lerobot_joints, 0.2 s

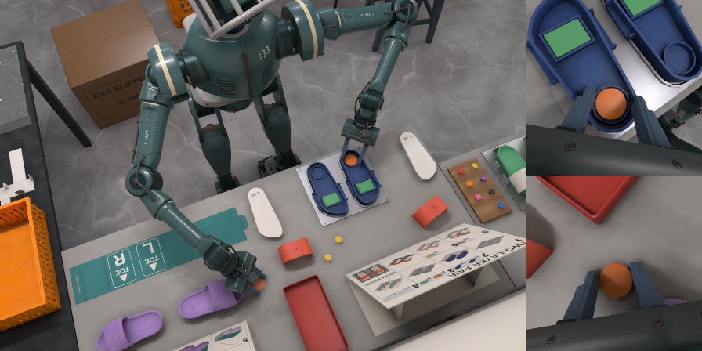R joints 66 33 -72 63 -96 55 -27, 642 -174 19, 34 40 -85, 77 -64 1, 41. L joints 36 86 -60 131 -109 43 2, 372 264 49, 37 -37 -85, -70 -71 1, 47. Torso joints 342. Base. Camera 929 -213 1364, -42 12 -90, 36 93 -4
{"right_j1.pos": 65.7, "right_j2.pos": 32.8, "right_j3.pos": -72.1, "right_j4.pos": 63.0, "right_j5.pos": -96.3, "right_j6.pos": 55.3, "right_j7.pos": -27.2, "right_grip.pos": 37, "left_j1.pos": 36.3, "left_j2.pos": 85.7, "left_j3.pos": -59.9, "left_j4.pos": 130.6, "left_j5.pos": -109.3, "left_j6.pos": 42.9, "left_j7.pos": 2.3, "left_grip.pos": 42, "t1.pos": 342.2, "forward.pos": 0.0, "left.pos": 0.0, "turn_left.pos": 0.0}

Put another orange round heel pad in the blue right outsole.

{"right_j1.pos": 67.6, "right_j2.pos": 33.9, "right_j3.pos": -71.9, "right_j4.pos": 65.5, "right_j5.pos": -96.3, "right_j6.pos": 57.4, "right_j7.pos": -25.2, "right_grip.pos": 34, "left_j1.pos": 38.1, "left_j2.pos": 87.1, "left_j3.pos": -58.1, "left_j4.pos": 131.9, "left_j5.pos": -105.8, "left_j6.pos": 45.0, "left_j7.pos": 1.6, "left_grip.pos": 77, "t1.pos": 342.3, "forward.pos": -0.1, "left.pos": -0.1, "turn_left.pos": 0.0}
